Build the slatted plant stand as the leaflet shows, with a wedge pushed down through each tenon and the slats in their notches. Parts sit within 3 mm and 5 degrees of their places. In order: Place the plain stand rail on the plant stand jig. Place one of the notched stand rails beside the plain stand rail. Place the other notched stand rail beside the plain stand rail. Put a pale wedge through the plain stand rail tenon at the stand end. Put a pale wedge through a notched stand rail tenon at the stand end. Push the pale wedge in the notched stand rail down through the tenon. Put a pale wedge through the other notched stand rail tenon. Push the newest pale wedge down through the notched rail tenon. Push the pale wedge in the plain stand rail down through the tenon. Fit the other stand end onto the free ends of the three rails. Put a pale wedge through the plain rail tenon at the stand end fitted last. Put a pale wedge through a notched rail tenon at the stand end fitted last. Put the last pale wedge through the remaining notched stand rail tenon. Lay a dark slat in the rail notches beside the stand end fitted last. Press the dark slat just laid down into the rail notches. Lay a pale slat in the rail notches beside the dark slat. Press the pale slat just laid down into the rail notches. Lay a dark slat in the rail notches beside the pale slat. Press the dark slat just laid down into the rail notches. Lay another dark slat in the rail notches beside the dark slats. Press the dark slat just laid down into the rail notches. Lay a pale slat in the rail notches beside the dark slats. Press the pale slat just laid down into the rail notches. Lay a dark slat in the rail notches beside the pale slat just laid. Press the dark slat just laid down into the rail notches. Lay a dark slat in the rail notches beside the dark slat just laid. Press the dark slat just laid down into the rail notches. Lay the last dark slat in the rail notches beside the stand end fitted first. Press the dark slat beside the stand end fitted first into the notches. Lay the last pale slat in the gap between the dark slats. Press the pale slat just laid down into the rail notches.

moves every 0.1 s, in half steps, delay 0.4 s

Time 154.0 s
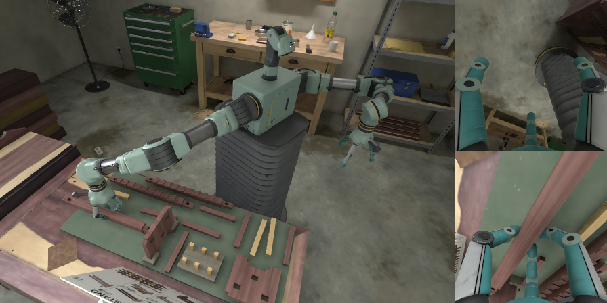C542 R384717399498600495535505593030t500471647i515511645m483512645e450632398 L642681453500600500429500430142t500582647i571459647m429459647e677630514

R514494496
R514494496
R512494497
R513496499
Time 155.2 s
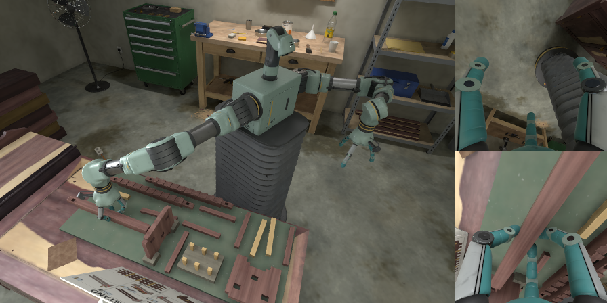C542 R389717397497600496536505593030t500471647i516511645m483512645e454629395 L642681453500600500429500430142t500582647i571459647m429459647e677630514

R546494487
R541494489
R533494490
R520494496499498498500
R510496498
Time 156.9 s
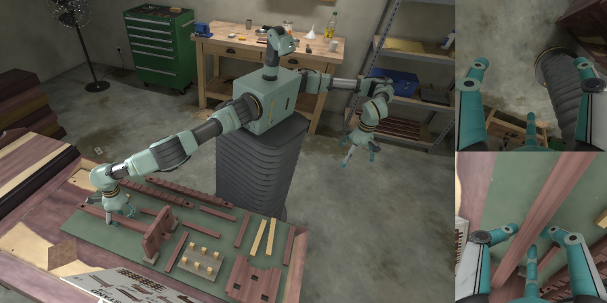C542 R398719394502600494536504593042t500465647i521514645m478515645e458626392 L642681453500600500429500430142t500582647i571459647m429459647e677630514

Ri502500500
hold
hold
R499476503t500499500i501501500m498501500
R500454504
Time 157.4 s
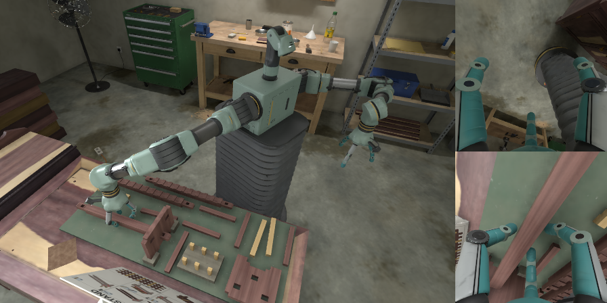C542 R398719394502600494536504593052t500465646i530517646m471517647e457626392 L642681453500600500429500430142t500582647i571459647m429459647e677629514

R504436514i501501500
R511436530
R525454563501500502500
R536476600503500501500
R549492634505498502500
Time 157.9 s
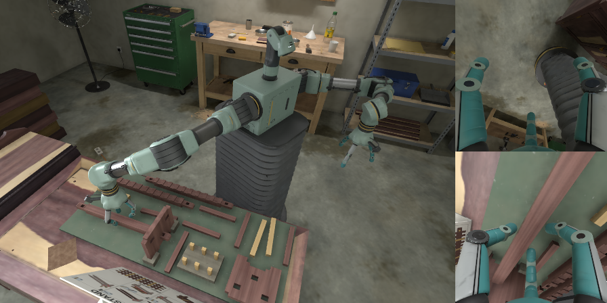C542 R398714394502600494536504593055t500465646i531518646m469518647e459623391 L642681453500600500429500430142t500582647i571459647m429459647e677629514

R556502655
R560516659507498501500
R559532651
R547544624507500501500
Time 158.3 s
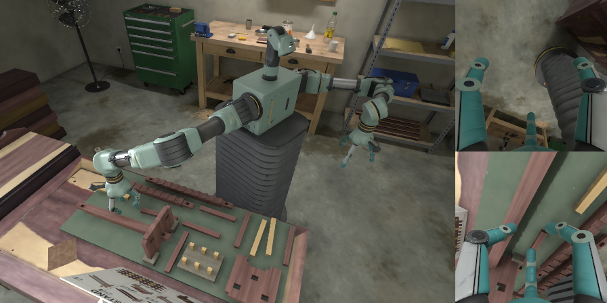C542 R403709407501600495536504593055t500464646i531518646m469518647e462620390 L642681453500600500429500430142t500582647i571459647m429459647e677629514

R536548593
R519542555
R510534528
R502520510
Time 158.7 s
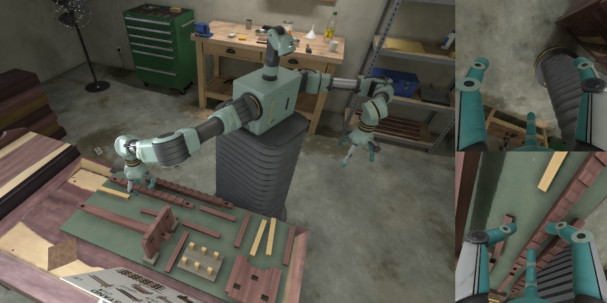C542 R413713432500600498535502594055t500464646i531518646m469518647e459623392 L642681454500600500429500430142t500582647i571459647m429459647e677629514

R502508504
hold
hold
R501512502
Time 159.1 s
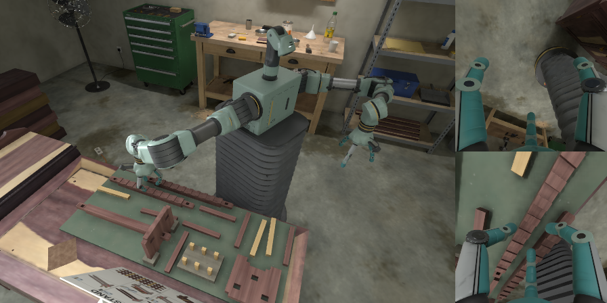C542 R415720439500600500535500594055t500464646i531518646m469518647e455626394 L642681453500600500429500430142t500582647i571459647m429459647e677629514

R501528502
R500540500
R500542500
R500534500
R499526503
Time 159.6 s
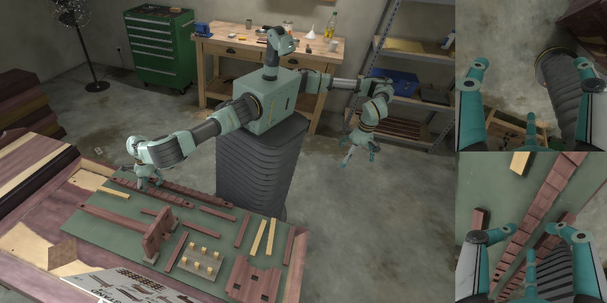C542 R415721439500600500535500594055t500464646i531518646m469518647e455627394 L642681453500600500429500430142t500582647i571459647m429459647e677629514

R499514503
hold
hold
Rt500504500i497498500m504498500
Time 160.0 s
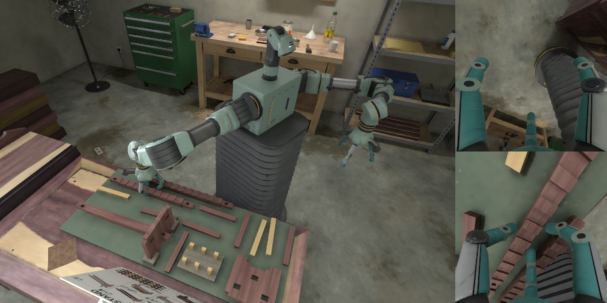C542 R415728438500600500535500594055t500464646i531518646m469518647e453629396 L642681453500600500429500430142t500582647i571459647m429459647e677629514

Rt500511500i490494500m510494500
Rt500504499i495497499m506497499
Rt500500501i499499500m502499500
Rt500501500i499499500m501499500
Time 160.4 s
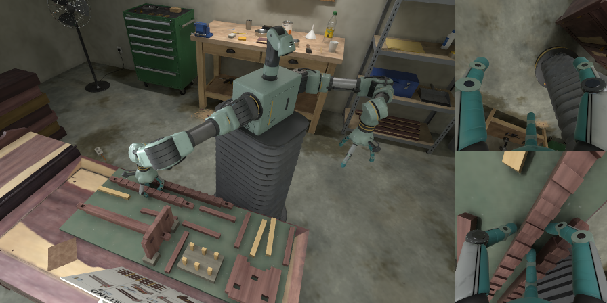C542 R415729438500600500535500594055t500465646i531518646m469518647e452630396 L642681453500600500429500430142t500582647i571459647m429459647e677629514

Rt500509498i491494497m509494497
Rt500515495i483490493m517490493
Rt500518493i481489491m519488490
Ri488490494m512489493
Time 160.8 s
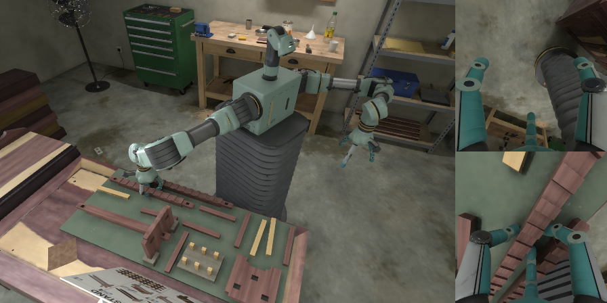C542 R415729438500600500535500594043t500469647i525515646m476515646e452630396 L642681453500600500429500430142t500582647i571459647m429459647e677629514

Rt500520492i494489496m506488496
Rt500518493i498489498m502488498
Ri500489498m501488498
Rt500516494i501488498m499488498
